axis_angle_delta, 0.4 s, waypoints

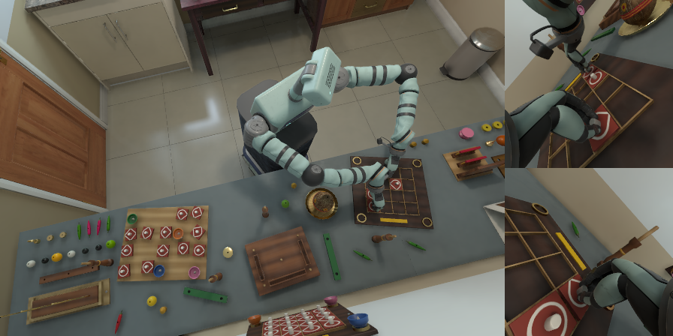R 675 54 36, 9 1 -100, 90 -43 7, 4, tips 13 32 105, 21 51 106, 6 47 105. L 582 215 35, 2 -3 -100, -77 64 -4, 5, tips 14 -31 104, 20 -50 105, 6 -47 105. Base. Camera 570 -483 1182, -32 15 -94, 58 81 -7

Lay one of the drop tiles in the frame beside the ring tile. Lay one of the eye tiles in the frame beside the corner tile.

right position: 0.0 0.0 0.1; rotation: 0.52 0.35 -0.78 0.9; gripper: 0.7; thumb: 0.0 -0.1 0.0; index: 0.0 0.2 0.0; middle: 0.0 0.2 0.0
left position: 0.0 0.0 0.0; rotation: 0.79 -0.56 0.24 0.2; gripper: 0.8; thumb: 0.0 0.1 0.0; index: 0.0 -0.1 0.0; middle: 0.0 -0.2 0.0
base: 0.0 0.0 0.0
